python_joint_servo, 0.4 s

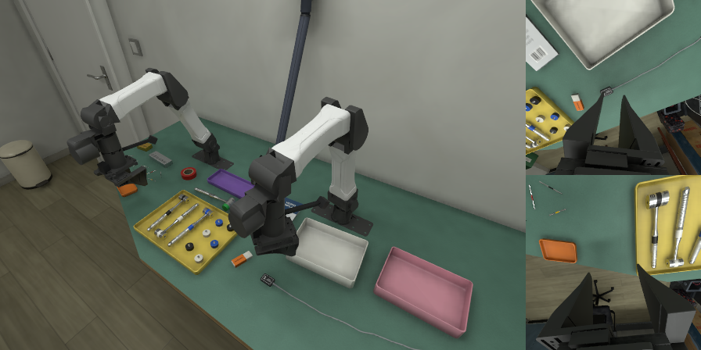R joints 1 24 74 81 90 -2, 398 -298 127, 2 -1 -100, -6 100 -1, 75. L joints 11 12 89 79 92 -28, 348 271 130, 0 3 -100, 63 78 3, 30. Camera 728 481 713, -62 -47 -63, -58 81 -3
right.servo_j([0.015, 0.412, 1.299, 1.410, 1.578, -0.042])
right.gripper.move(0.075)
left.servo_j([0.192, 0.215, 1.556, 1.377, 1.604, -0.490])
left.gripper.move(0.030)

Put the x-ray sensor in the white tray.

left.servo_j([0.220, 0.288, 1.552, 1.307, 1.604, -0.732])
